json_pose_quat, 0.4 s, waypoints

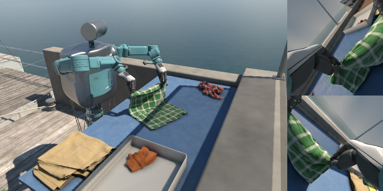R 492 -21 181, 21 -6 -97, 97 -8 22, 0, tips 15 40 124, 22 51 126, 3 47 124. L 559 214 181, 20 -8 -98, -89 41 -22, 0, tips 14 -37 124, 22 -49 125, 5 -49 125. Base. Camera 1313 -856 752, -58 67 -46, 76 65 -3
{"right": {"position": [0.492, -0.021, 0.181], "rotation": [0.096, 0.733, 0.671, 0.059], "gripper": 0.000, "thumb": [0.015, 0.040, 0.124], "index": [0.022, 0.051, 0.126], "middle": [0.003, 0.047, 0.124]}, "left": {"position": [0.559, 0.214, 0.181], "rotation": [0.064, -0.536, 0.837, -0.090], "gripper": 0.000, "thumb": [0.014, -0.037, 0.124], "index": [0.022, -0.049, 0.125], "middle": [0.005, -0.049, 0.125]}, "base": [0.000, 0.000, 0.000]}

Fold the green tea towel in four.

{"right": {"position": [0.526, -0.021, 0.169], "rotation": [0.112, 0.736, 0.665, 0.060], "thumb": [0.020, 0.074, 0.105], "index": [0.018, 0.024, 0.112], "middle": [0.005, 0.038, 0.118]}, "left": {"position": [0.582, 0.218, 0.169], "rotation": [0.057, -0.547, 0.831, -0.083], "thumb": [0.019, -0.073, 0.106], "index": [0.018, -0.024, 0.112], "middle": [0.005, -0.038, 0.118]}, "base": [0.000, 0.000, 0.001]}
